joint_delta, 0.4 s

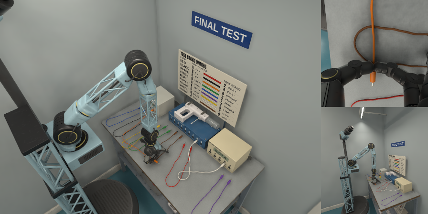R joints 22 50 -5 133 -29 -5 -4, 438 -207 18, 0 -4 -100, 99 11 0, 0, tips 0 -13 158, 30 112 167, 0 7 161, -30 110 168. Torso joints 630. Camera -34 -910 1326, 45 56 -69, 76 -65 -4

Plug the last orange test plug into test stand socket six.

R528448531505494552497501t500508495i500488507m500488493r500491505
